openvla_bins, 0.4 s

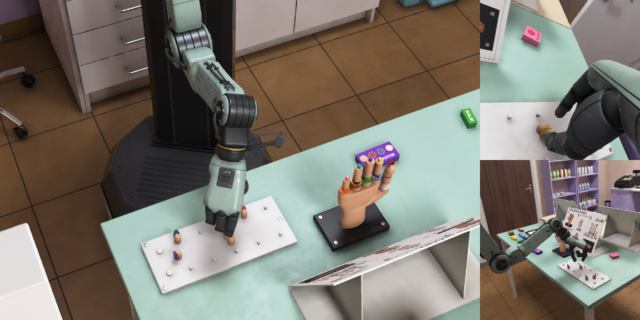R -18 136 1761, -1 61 80, -23 77 -59, 14, tips 19 33 149, 21 79 150, 8 53 90, -13 49 79. Base. Camera 1562, 1 -61 -79

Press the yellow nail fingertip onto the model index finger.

126 148 144 128 128 128 31 128 128 128 128 128 128 128 128 128 128 128 128 128 128 128
